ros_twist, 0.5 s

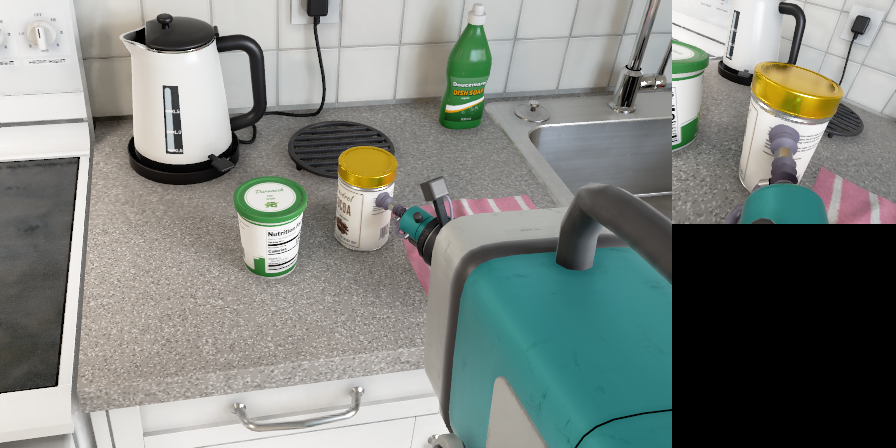R 430 -524 90, 96 -29 2, -26 -84 47, 0. Camera 40 244 685, 41 -69 -60, -84 -54 5

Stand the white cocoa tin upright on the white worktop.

twist: {linear: {x: 0.000, y: 0.000, z: 0.001}, angular: {x: 0.01, y: 0.00, z: 0.00}}
gripper: {position: 0.040}
